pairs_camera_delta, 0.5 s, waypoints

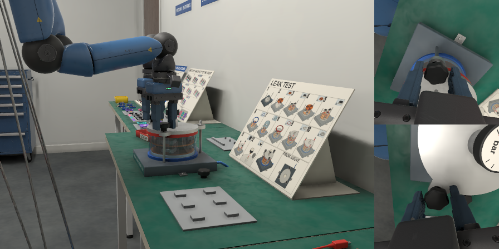R -66 1 1112, -1 98 18, 83 -9 55, 41. L -110 -29 1262, -1 98 18, 83 -9 55, 41. Base. Camera 342, 1 -98 -18

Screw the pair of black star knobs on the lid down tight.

R: position x=-1 y=+0 z=+0 rotation rx=+0.6 ry=-35.2 rz=-6.8 grip=-18 | L: position x=+1 y=+1 z=+0 rotation rx=+0.2 ry=-35.2 rz=-6.8 grip=-18
